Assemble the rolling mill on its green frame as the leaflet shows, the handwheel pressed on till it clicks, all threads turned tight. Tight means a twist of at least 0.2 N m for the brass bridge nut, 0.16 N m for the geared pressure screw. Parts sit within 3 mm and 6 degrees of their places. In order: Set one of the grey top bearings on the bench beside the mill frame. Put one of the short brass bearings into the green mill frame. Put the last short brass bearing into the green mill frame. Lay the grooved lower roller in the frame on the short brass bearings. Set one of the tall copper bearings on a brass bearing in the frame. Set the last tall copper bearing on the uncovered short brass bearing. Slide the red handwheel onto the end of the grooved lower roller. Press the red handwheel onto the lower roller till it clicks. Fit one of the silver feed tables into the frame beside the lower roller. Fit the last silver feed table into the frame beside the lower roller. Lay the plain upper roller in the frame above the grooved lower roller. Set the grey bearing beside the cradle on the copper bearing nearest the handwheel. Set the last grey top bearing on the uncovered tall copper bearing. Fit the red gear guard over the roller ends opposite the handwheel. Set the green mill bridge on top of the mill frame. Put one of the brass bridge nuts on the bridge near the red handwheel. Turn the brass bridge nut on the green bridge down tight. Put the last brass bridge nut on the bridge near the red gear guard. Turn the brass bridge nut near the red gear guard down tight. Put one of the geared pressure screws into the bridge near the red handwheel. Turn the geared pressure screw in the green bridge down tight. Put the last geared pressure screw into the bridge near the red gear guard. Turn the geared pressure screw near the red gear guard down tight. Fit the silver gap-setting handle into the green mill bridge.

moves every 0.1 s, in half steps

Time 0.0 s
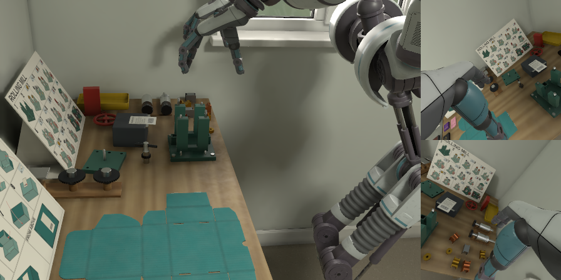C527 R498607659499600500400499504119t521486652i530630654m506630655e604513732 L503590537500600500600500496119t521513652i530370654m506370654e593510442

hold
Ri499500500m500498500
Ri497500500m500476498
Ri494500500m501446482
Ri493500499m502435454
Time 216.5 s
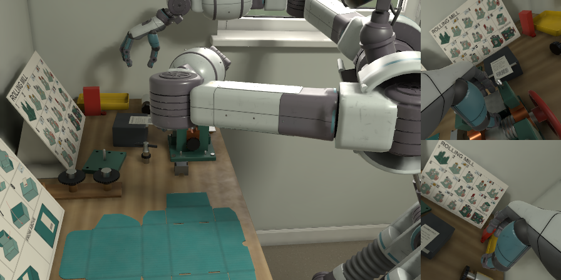C527 R438626647490599499401490486053t521521653i534594655m509595654e581566666 L474660592499600502599500516051t522478653i534407655m508407655e482593483

Lt500501500i500499500m500499500
Li500499500m500499500
Lt500506500i500495500m500495500
Lt500507500
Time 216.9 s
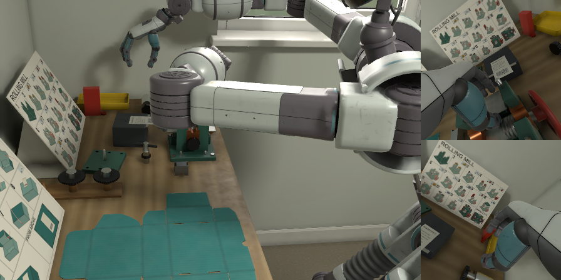C527 R438626647490599499401490486053t521521653i534594655m509595654e581566666 L475660592499600502599500516054t522478653i534404655m508404655e482593483

Lt500507500
Lt500507500
Lm501500500
Lt499507501
hold
L501500502t499507501i499500500
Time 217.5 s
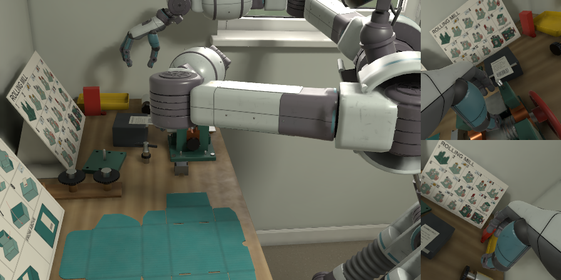C527 R438626647490599499401490486053t521521653i534594655m509595654e581566666 L475659592499600502599500516059t522481653i534401655m509401654e482592483

Lt499508500
hold
L503502500
hold
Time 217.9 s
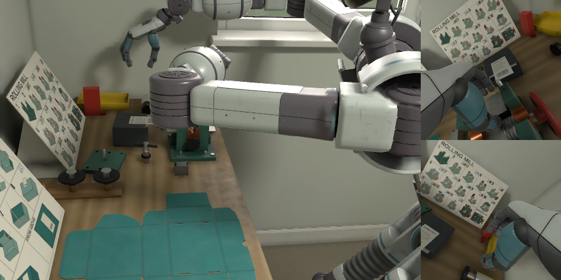C527 R438626647490599499401490486053t521521653i534594655m509595654e581566666 L474659592499600502599500516062t521483653i533401655m509401654e482592483

hold
hold
R501514510 L503484500
R501528523 L503464500
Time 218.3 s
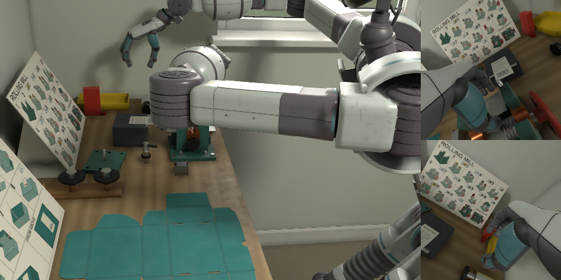C527 R438627647490599499402490486053t521521653i534594655m509595654e581567666 L475658592500600502599500516065t521487653i533401655m509401654e482592483

R503542534500500497500 L498444501t500499500e497466500
R503552543500500497500 L499432498t501495500e497458497
R503566548500500494500 L497424484500502500500e494456481
R502572554502500490500 L490422464498504501500e488456460
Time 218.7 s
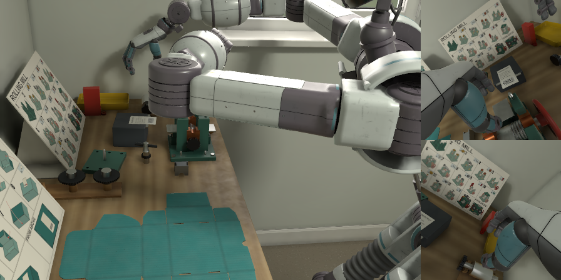C527 R439638656493600499401493486053t521521653i534594655m509595654e580571666 L475644591499600502599501515063t521484653i533401655m509401654e481584481

R504576553502500490500 L479438428498510501500e482462422
R502572551502500493500 L471454398498516501500t500499500e479470382
R502560541502500496500 L467466380500522503500e484474360
R502552530502500496500 L468476376498528504500e491482348
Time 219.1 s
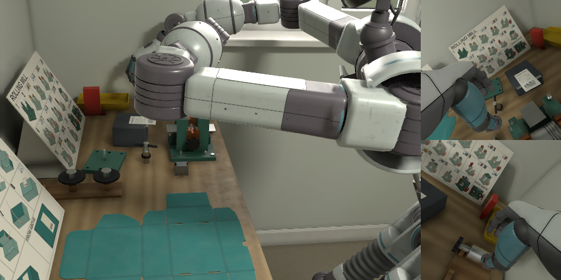C527 R439654667499600499401499486053t521521653i534594655m509595654e576577665 L469633571496600502600504504061t522483653i533401655m509401654e477576458

R501540523 L470478375498534507500e503484337
R501530513 L470480378500538506500e517486328
R502516506 L470484378500540506500e530496322
L470486375501536507500e544504326
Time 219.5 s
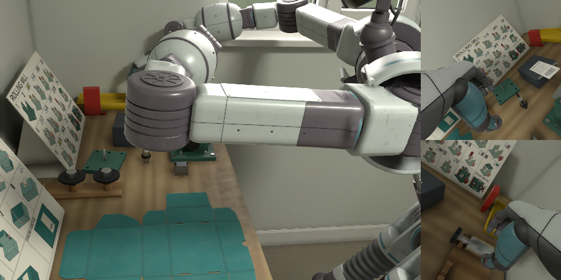C527 R440661671500600500401500486053t521521653i534594655m509595654e574580664 L462628544491600502597510476061t522483653i533401655m509401654e480574421

R499498498 L470488380502528506500e553506342
L472494392503522503500e557508362
L475504408501516502500e554510392
L480512422500510500500e548512412
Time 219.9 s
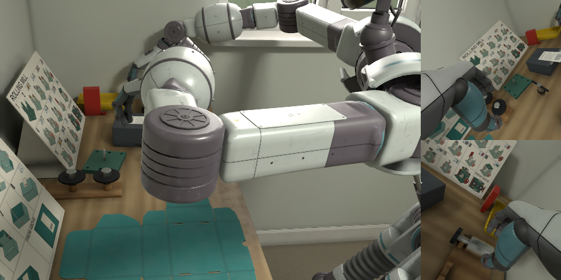C527 R440661670500600500401500486053t521521653i534594655m509595654e574580664 L456627521487599505590514459061t522483653i533401655m509401654e492575391

L487524445500506500500e535516440
L491530465500504500500e522518465
L494522484e511512482
hold
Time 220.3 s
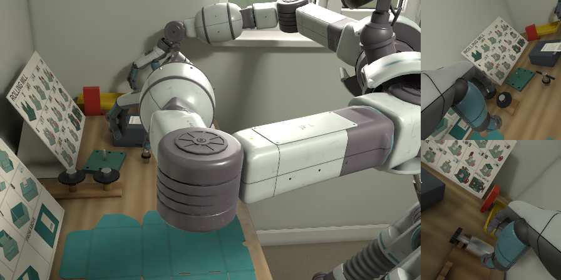C527 R440661671500600500401500486053t521521653i534594655m509595654e574580664 L453632512487599506589514456061t522483653i533401655m509401654e498579382

hold
hold
R502512496
R505526493
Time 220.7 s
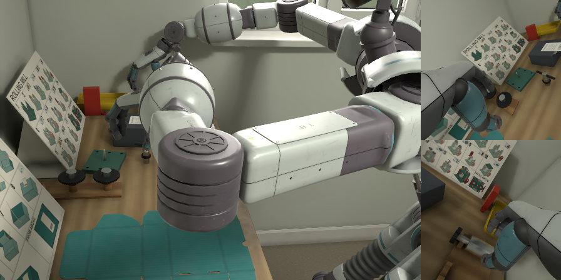C527 R440662670500600500401500486053t521521653i534594655m509595654e574580664 L453632512487599506589514456061t522483653i533401655m509401654e498579382

R505536493
R503538495500498500500
R502536496
R500530497
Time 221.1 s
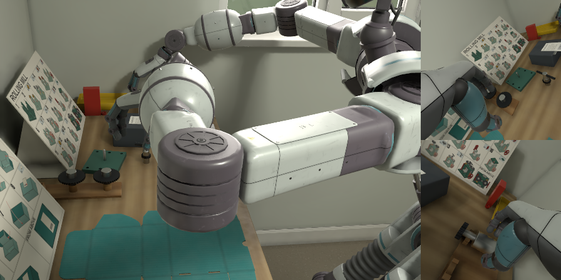C527 R440670669500600500401500485053t521521653i534594655m509595654e574583664 L453632512487599506589514456061t522483653i533401655m509401654e498579382

R502524499
R502516499e496498498
R500508500e496496498
R500502500
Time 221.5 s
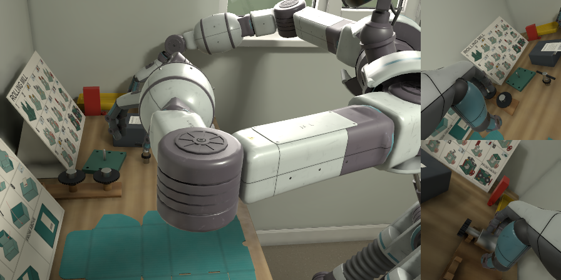C527 R441673669500600500401500485053t521521653i534594655m509595654e573584664 L453632512487599506589514456061t522483653i533401655m509401654e498578382

hold
Rt500502500i500498500m500499500
Rt500505500i500494500m500495500
hold
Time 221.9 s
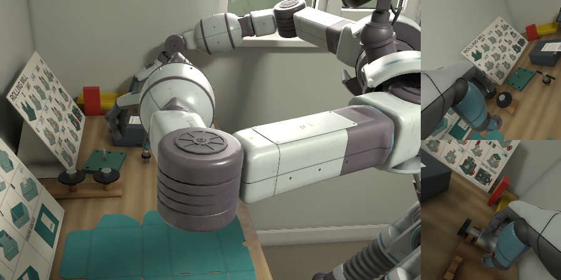C527 R441673669500600500401500485049t521523653i534592655m509593654e573584664 L453632512487599506589514456061t522483653i533401655m509401654e498579382

Rt500504500i500494500m500495500
Rt500504500i500499500m500495500
Rm500495500
Rt500503500m500501500
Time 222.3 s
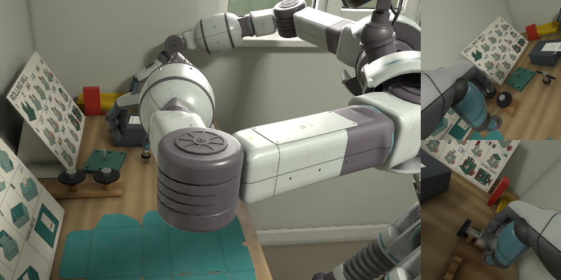C527 R441673669500600500401500485040t521528653i534589655m509589655e573584664 L453632512487599506589514456061t522483653i533401655m509401654e498579382

Rt500499500i500498500m500499500
Rt501511498i499492498m500493498
Rt502523494i498487497m499487496
Rt503531491i498483496m499484495
Rm499485495
Rt503530491i498483496m500484495
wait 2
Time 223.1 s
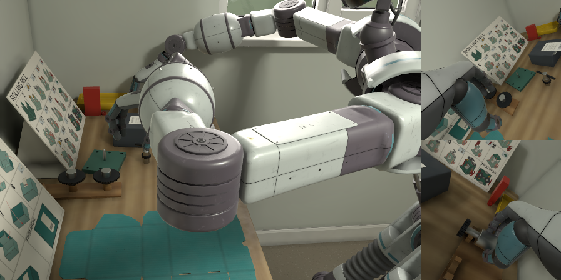C527 R441673669500600500401500485035t521530653i534586655m509586654e573584664 L453632512487599506589514456061t522483653i533401655m509401654e498578382

R500484500
R500464500
R500440497500500500500
R503422492
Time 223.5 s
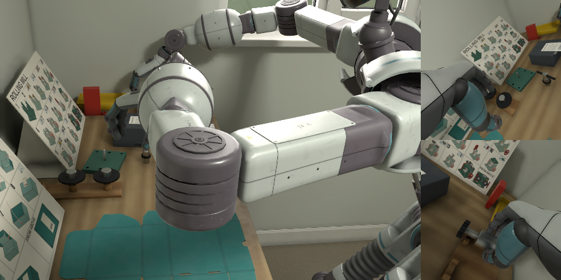C527 R441666669501600500401501485035t521530653i534586655m510586655e574582664 L453632513487599506589514456061t522483653i533401655m509401654e498579382

R511408479e521464508
R519404467e530460510
R530406450e543462513
R543414433e552462513
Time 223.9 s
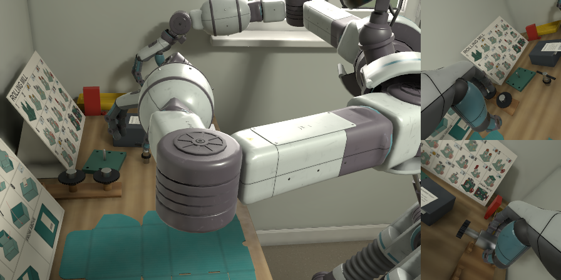C527 R446648660500600500401500485035t521530653i533586655m510586655e582574667 L453632512487599506589514456061t522483653i533401655m509401654e498579382

R553426418
R558436409
R562448403
R562456401
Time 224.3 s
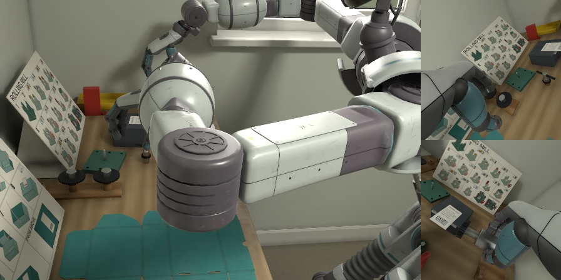C527 R458636641499600501401500485035t521530653i533586655m510586655e594570669 L453632512487599506589514456061t522483653i533401655m509401654e498579382

R563462399e539494505
R565462401e537492505
R565466398e531496505
R565470398e524494503
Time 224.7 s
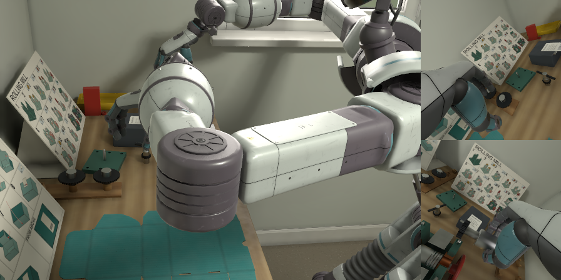C527 R472630619499600501401499485035t521530653i533586655m510586655e602570671 L453632512487599506589514456061t522483653i533401655m509401654e498579382

R563480402500498500500e518498503
R558490409e513498502
R552508420e504502502
R541520435e498502501
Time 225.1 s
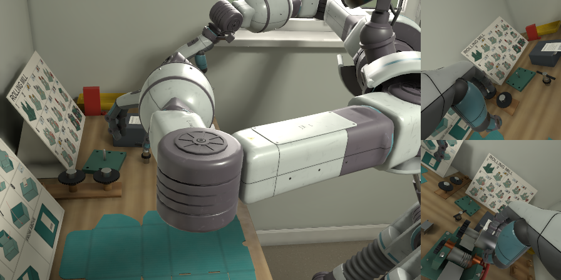C527 R484630600498600501401499485035t521530653i533586655m510586655e605569671 L453632512487599506589514456061t522483653i533401655m509401654e498579382

R530536455e494504500
R516538473e492506499
R509536486e494508500
R503524495497500500500e497506500
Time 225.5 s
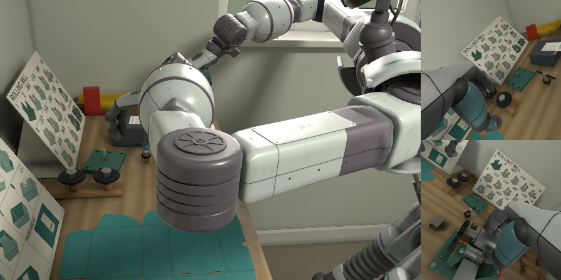C527 R487639595499600501401499485035t521530653i533586655m510586655e603571671 L453632512487599506589514456061t522483653i533401655m509401654e498579382

R502508499e500504500
hold
hold
R502494499
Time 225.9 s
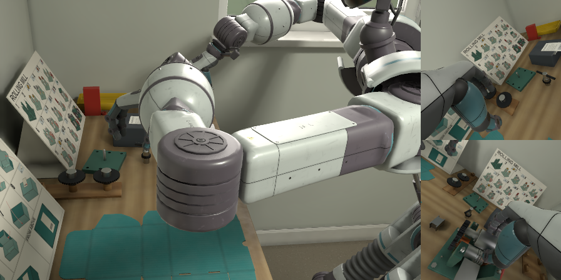C527 R487641595499600500401499485035t521530653i533586655m510586655e603572671 L453632512487599506589514456061t522483653i533401655m509401654e498579382

hold
R502504499
R502512499500500500500
R500522497504500502500
